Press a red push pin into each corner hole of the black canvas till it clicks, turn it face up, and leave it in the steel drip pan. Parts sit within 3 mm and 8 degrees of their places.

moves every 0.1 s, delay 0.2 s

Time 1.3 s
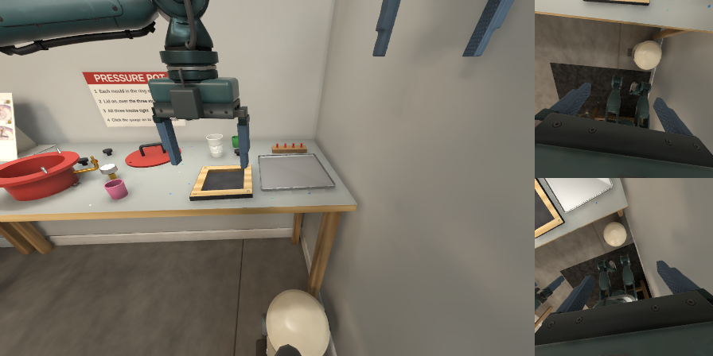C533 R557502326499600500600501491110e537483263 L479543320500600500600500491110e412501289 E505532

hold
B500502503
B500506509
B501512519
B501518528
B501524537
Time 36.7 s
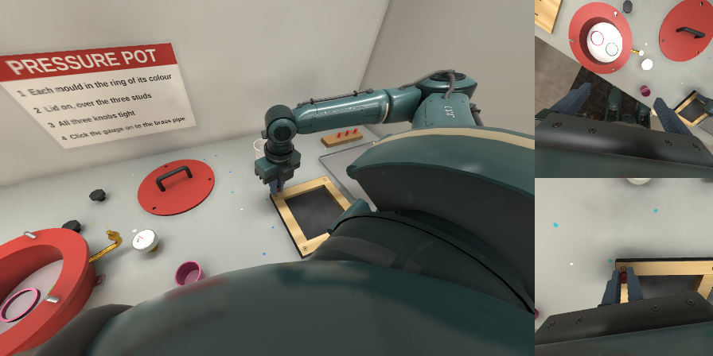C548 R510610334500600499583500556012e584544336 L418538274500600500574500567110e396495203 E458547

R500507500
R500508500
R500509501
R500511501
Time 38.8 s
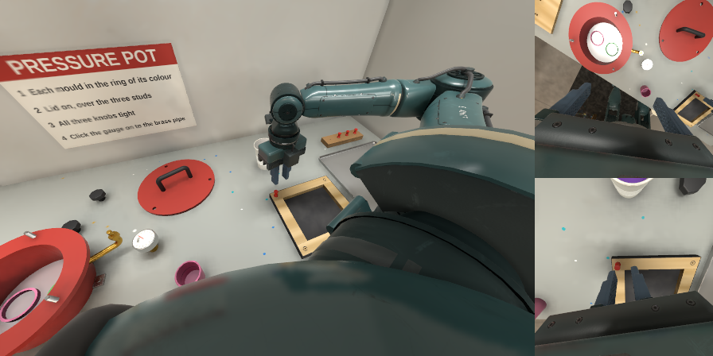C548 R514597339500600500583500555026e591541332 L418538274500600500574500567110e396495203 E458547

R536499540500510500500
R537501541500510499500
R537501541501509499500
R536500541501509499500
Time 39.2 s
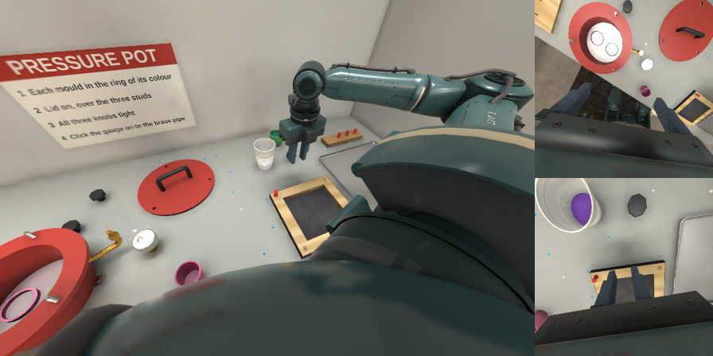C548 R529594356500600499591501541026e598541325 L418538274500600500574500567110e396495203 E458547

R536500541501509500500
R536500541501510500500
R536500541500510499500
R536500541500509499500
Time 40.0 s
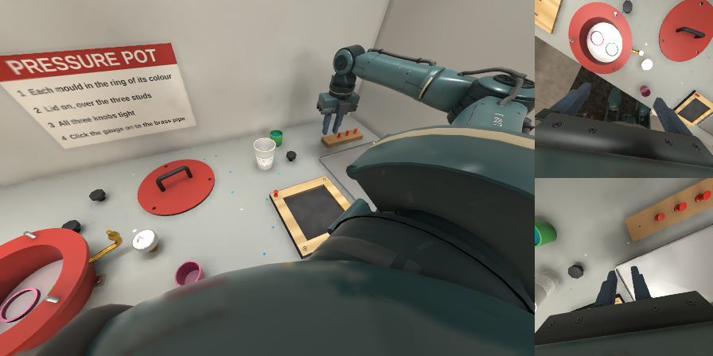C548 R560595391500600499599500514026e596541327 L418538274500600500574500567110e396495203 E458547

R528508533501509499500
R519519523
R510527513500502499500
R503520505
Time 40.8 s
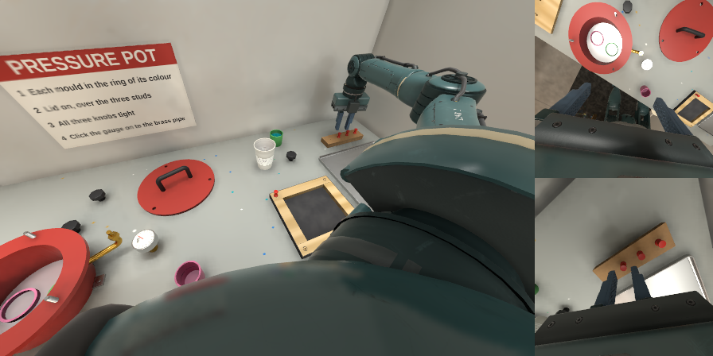C548 R574604408500600500600500501026e587543334 L418538274500600500574500567110e396495203 E458547

R499513501
R500524501
R500525501
R500518500
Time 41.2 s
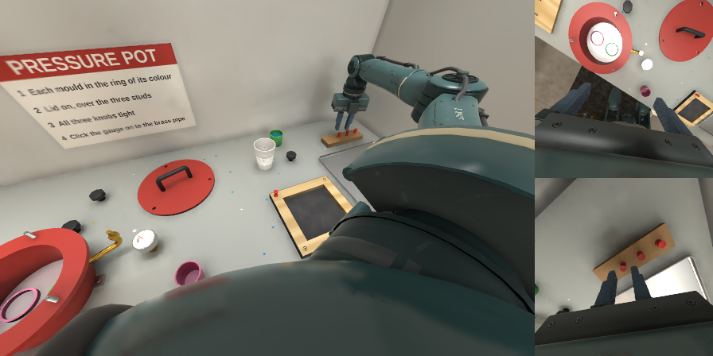C548 R574607408500600500600500501026e586545335 L418538274500600500574500567110e396495203 E458547

R499509500
hold
R500500500
R500500500500500500474
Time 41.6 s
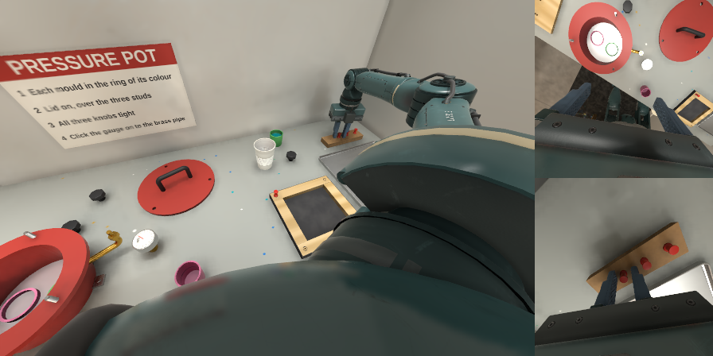C548 R574613408500600500600500500026e585546335 L418538274500600500574500567110e396495203 E458547

hold
hold
hold
hold
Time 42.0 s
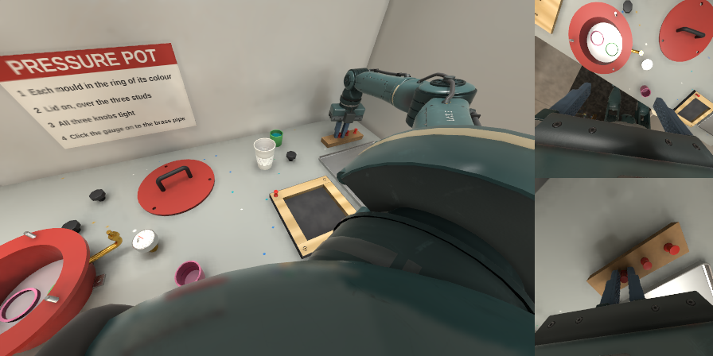C548 R574613408500600500600500500012e585546335 L418539274500600500574500567110e396495203 E458547

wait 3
R500495500
R500487500
R499473498
R497463494500499500500
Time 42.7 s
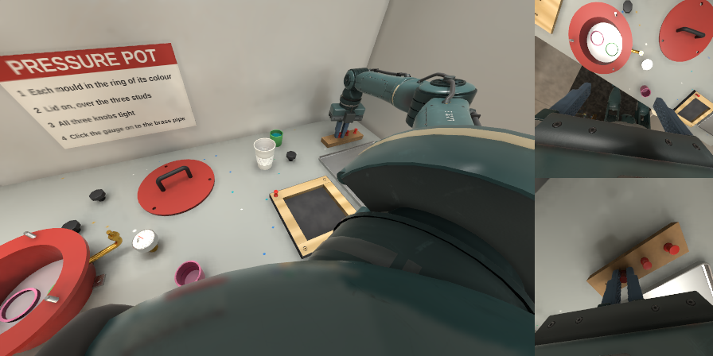C548 R574612408500600500600500501012e586545335 L418538274500600500574500567110e396495203 E458547

R493463484500497500500
R488471473500495500500
R484484461500492500500
R481494453499489501500
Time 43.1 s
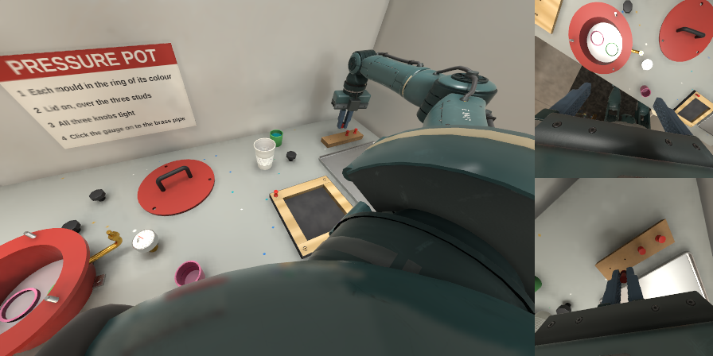C548 R572598404500600501600500504012e593542329 L418539274500600500574500567110e396495203 E458547

R479500450499488501500
R478501449499489501500
R477501449499489501500
R478501449499489501500e516501479
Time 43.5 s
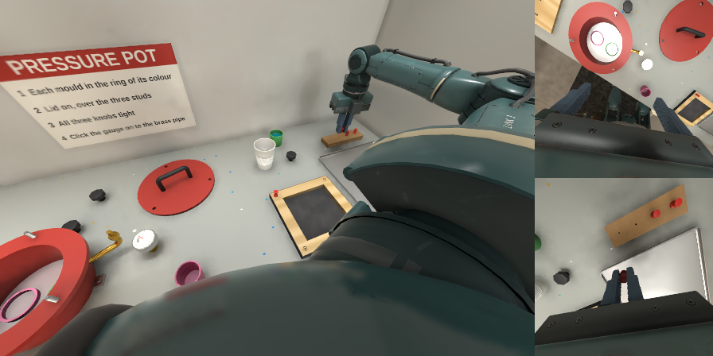C548 R564595384500600501598499519012e604540317 L418538274500600500574500567110e396495203 E458547

R478501449499489500500
R478503451498489500500
R482510458498490500500
R486518467499493501500
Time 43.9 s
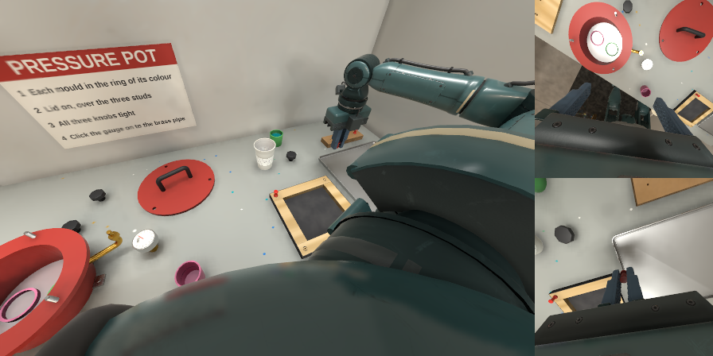C548 R555595362501600501594499535012e610539309 L418539274500600500574500567110e396495203 E458547

R491528480499496501500
R496532490
R498522496
hold
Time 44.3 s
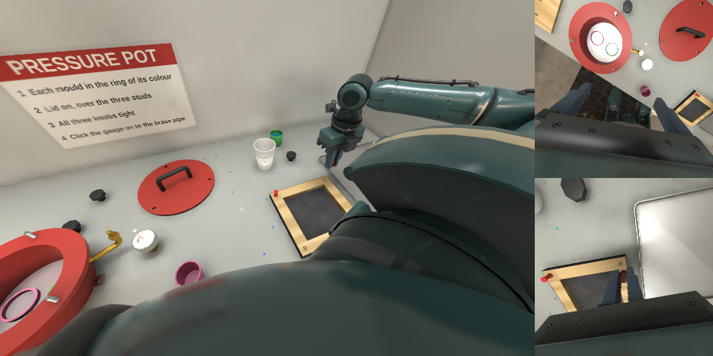C548 R550604351500600500590500543012e611538308 L418539274500600500574500567110e396495203 E458547

hold
hold
hold
R499504500
R497508500
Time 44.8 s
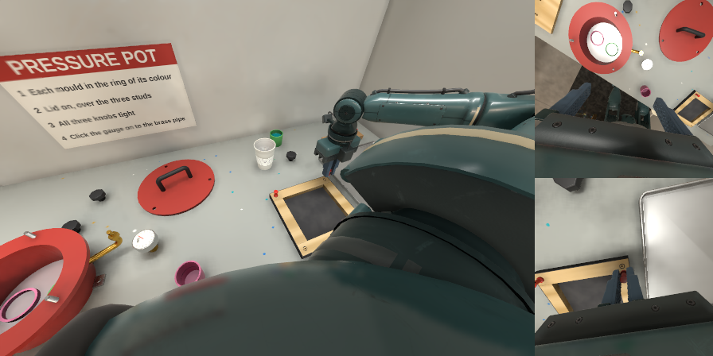C548 R550608350500600500590500543012e611538308 L418539274500600500574500567110e396495203 E458547

R498510500
R499511500
R500509500
R500507500
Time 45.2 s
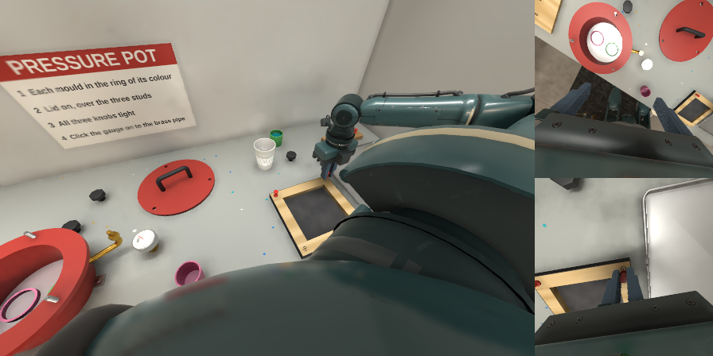C548 R549612350500600500591500543012e610538309 L418539274500600500574500567110e396495203 E458547

R500508500
R501509500
R501510500
R501511500
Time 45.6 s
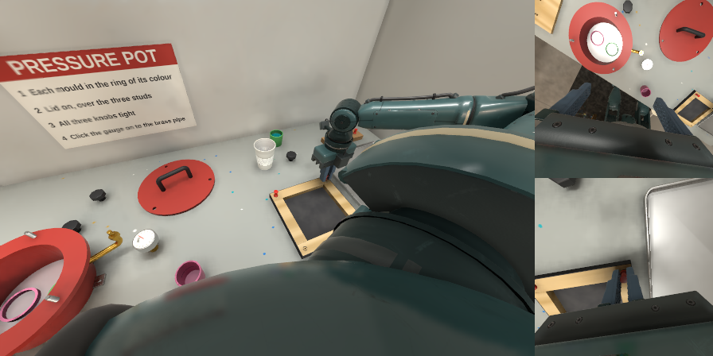C547 R549613350500600500591500543012e610538310 L418539274500600500574500567110e396495203 E458547

hold
hold
R501503499
R501499499500500500514
hold
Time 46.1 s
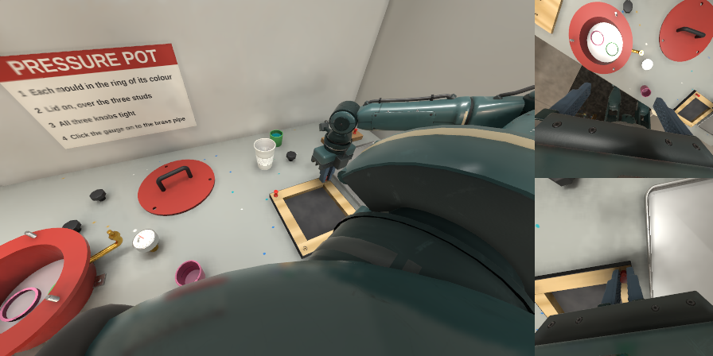C547 R549614350500600500590500543012e610538310 L418539274500600500574500567110e396496203 E458547

hold
R500499500
R500496500
R500481501
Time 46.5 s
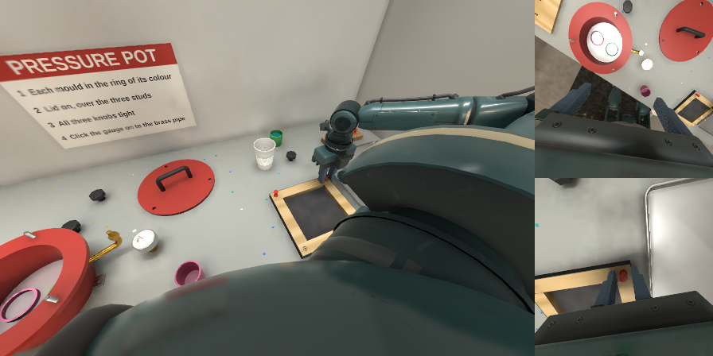C548 R549614350500600500591500543026e610538310 L418538274500600500574500567110e396495203 E458547

R501465503
R505460509
R510464518500501500500
R517476530500505500500
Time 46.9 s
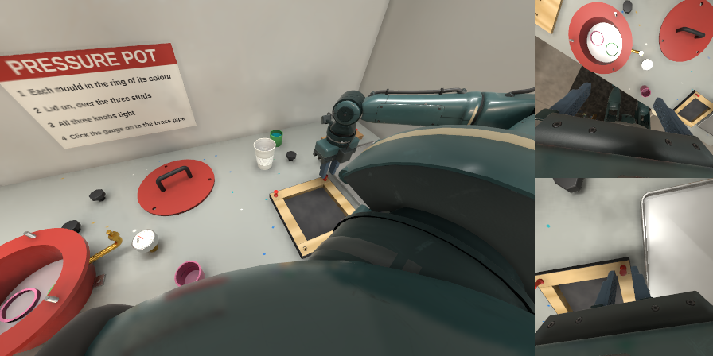C548 R550604351500600500590500543026e611538307 L418538274500600500574500567110e396495203 E458547

R521488538500510499500e495505510
R524496543499511499500
R526499545500510500500
R527500545500509500500
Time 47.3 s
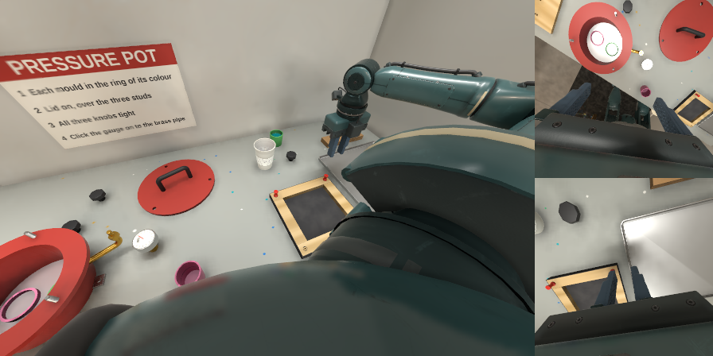C548 R557595364500600500594500534026e609539311 L418539274500600500574500567110e396495203 E458547

R526500545501509499500
R526501545501509499500
R526501545501509499500
R526501545500509499500
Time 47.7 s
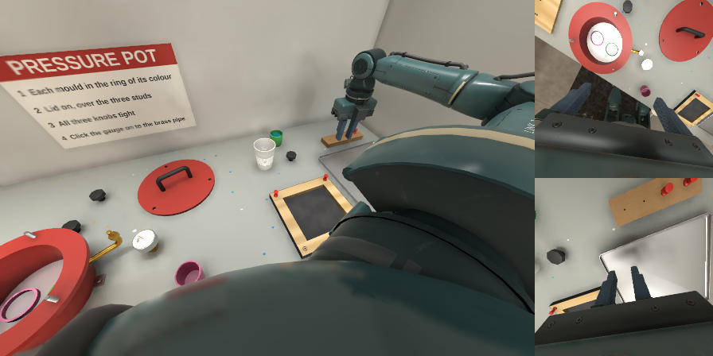C548 R568594384500600500598501521026e603540319 L418539274500600500574500567110e396495203 E458547

R526501545500509499500
R524505542501509499500
R521511536501508499500
R514521524501505499500
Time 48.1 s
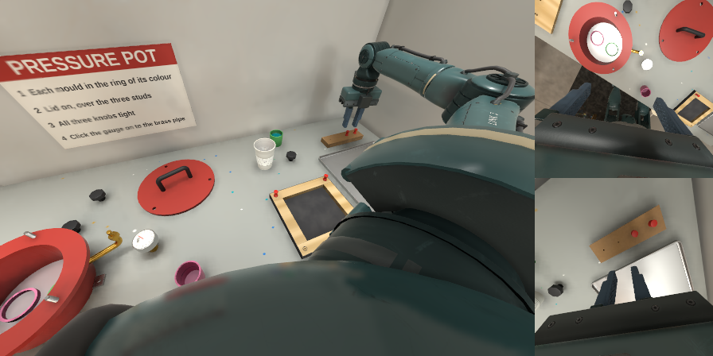C548 R579595403499600499600501507026e591542331 L418539274500600500574500567110e396495203 E458547

R508527513
R504519505
R501507502
R500501500
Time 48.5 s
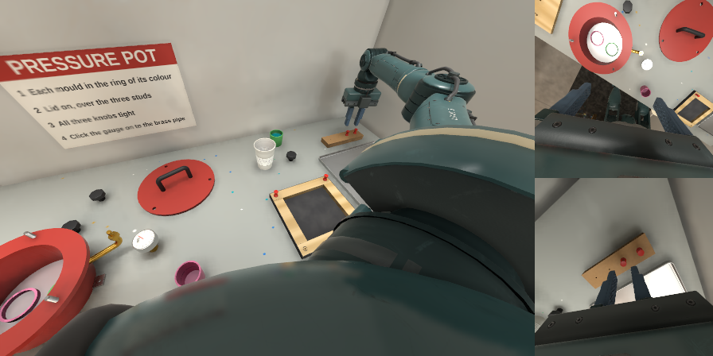C548 R584604412500600499600500501026e583545337 L418539274500600500574500567110e396495203 E458547

hold
hold
R499511501
R498522501
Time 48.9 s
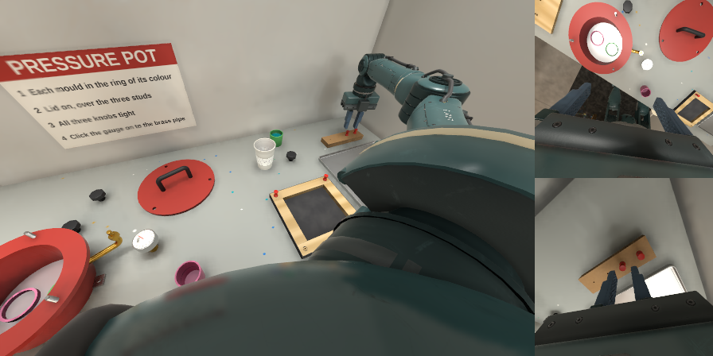C548 R584604412500600500600500501026e583545337 L418539274500600500574500567110e396495203 E458547

R499523501
R499516500
R499508500
R500503500
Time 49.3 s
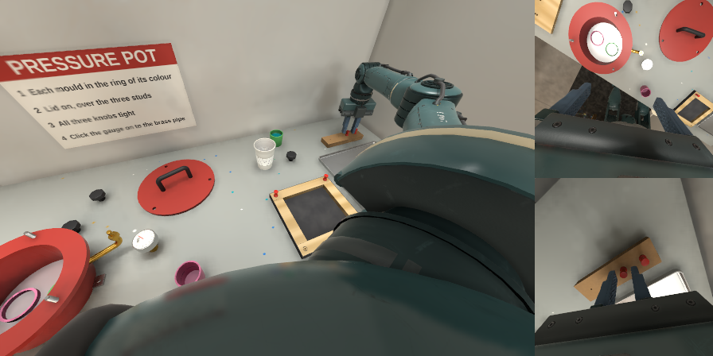C548 R583612412500600500600500501026e581548337 L418539274500600500574500567110e396495203 E458547

hold
R500500500500500500474
hold
hold
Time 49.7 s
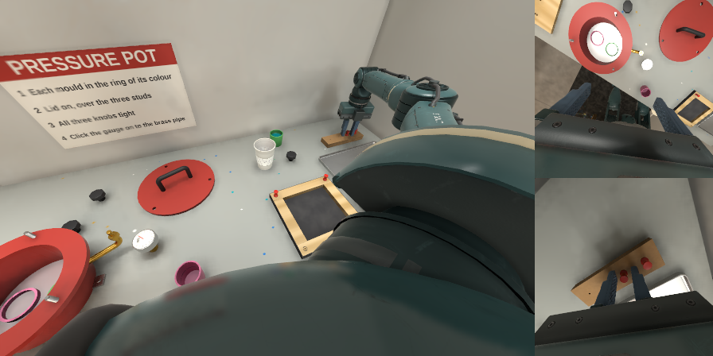C548 R583614412500600500600500501026e581549338 L418539274500600500574500567110e396495203 E458547

hold
hold
hold
hold
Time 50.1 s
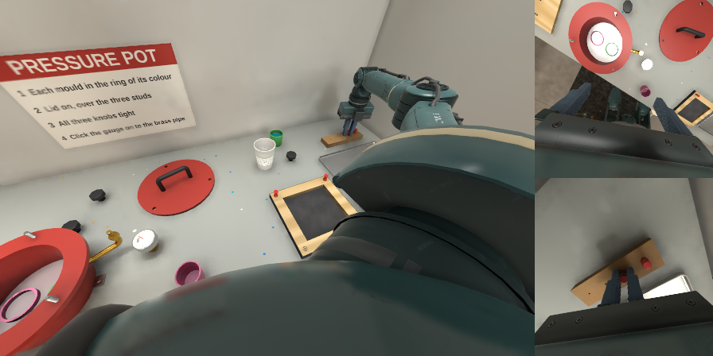C548 R583614412500600500600500501012e581549338 L418539274500600500574500567110e396495203 E458547

hold
R500495500
R500487500
R499473499
R497463497
R493460490
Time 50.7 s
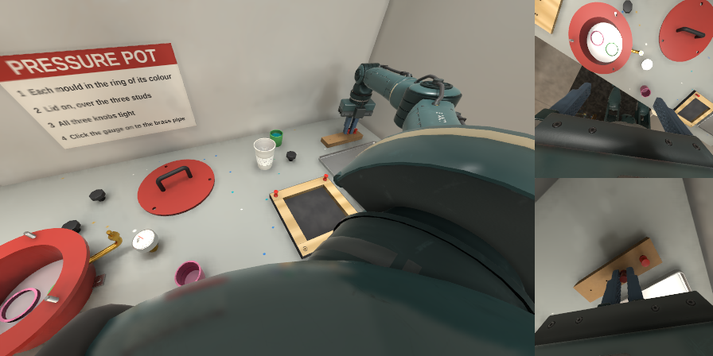C548 R583608412500600500600500501012e582546337 L418539274500600500574500567110e396495203 E458547

R488464483500499500500
R482471473500495500500
R477479466499490500500
R474486460499488501500
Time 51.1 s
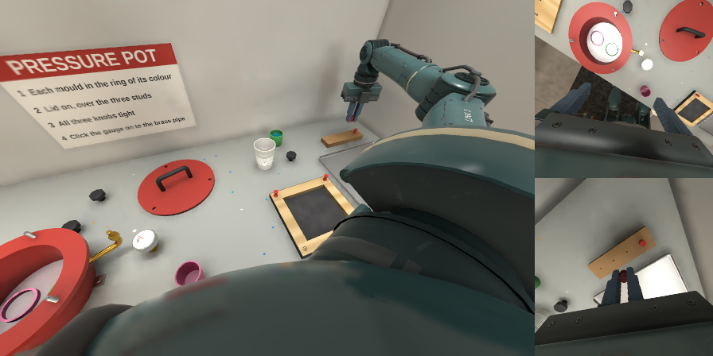C548 R578592405501600501600499504012e592542330 L418539274500600500574500567110e396495203 E458547

R471490458499489501500
R471492457499490501500
R470492457499491501500
R470492457499491501500
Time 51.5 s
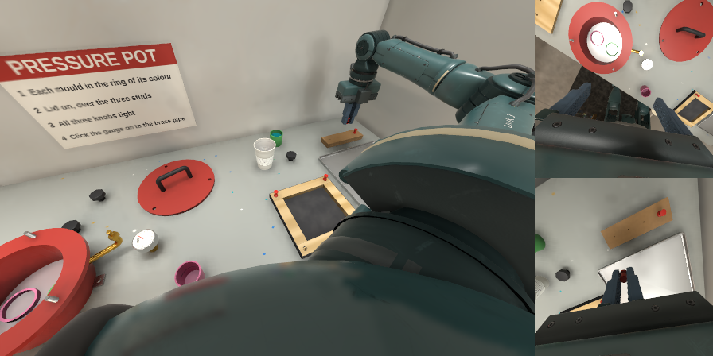C548 R567587387501600501598499520012e602539321 L418539274500600500574500567110e396495203 E458547

R470491457499490501500
R471491458499490501500
R471491458499490500500
R470492457499490500500
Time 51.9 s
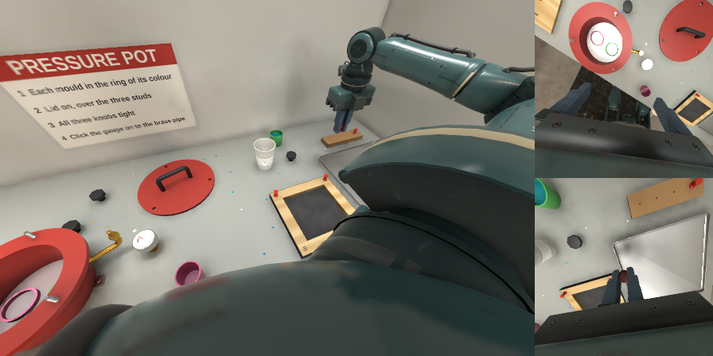C548 R555583369500600501594499534012e607537314 L418539274500600500574500567110e396495203 E458547

R470492457499490501500
R470491457499490501500
R473491460499491501500e496512509
R482495475e496512508
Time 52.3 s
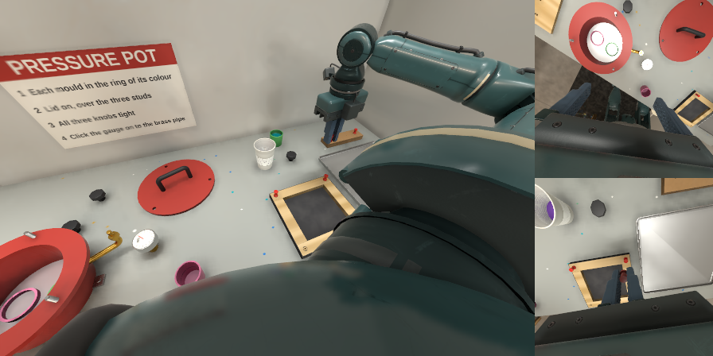C548 R545579352501600501589499545012e608537313 L418539274500600500574500567110e396495203 E458547

R493498492499498501500e497505505
hold
hold
hold
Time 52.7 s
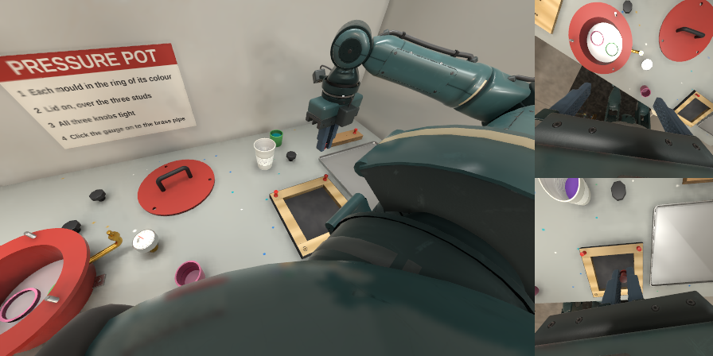C548 R539578344500600500586500551012e606540315 L418539274500600500574500567110e396495203 E458547

hold
B496501499
B485505495
B471509490
B458513486
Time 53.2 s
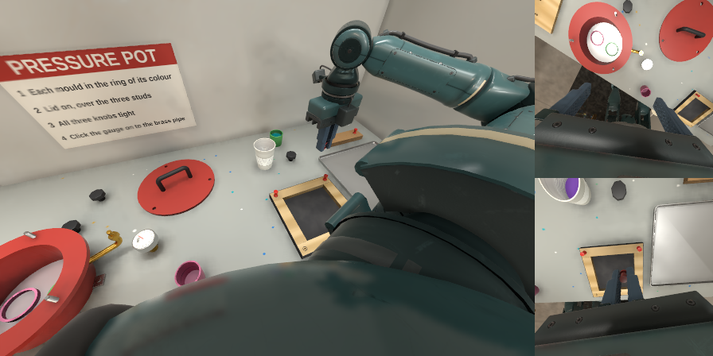C548 R539578344500600500586500551012e607540313 L418539274500600500574500567110e396495201 E458547

B451516484
B450516483
B455514484
B464511488
